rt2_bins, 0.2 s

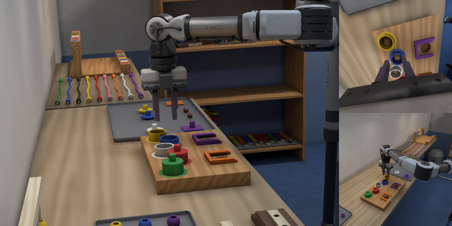R 730 187 110, 0 1 -100, -100 0 0, 33. Base. Camera 920 1574 481, -14 -96 -25, -99 15 -5

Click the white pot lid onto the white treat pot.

0 129 92 124 128 128 128 177 128 128 128
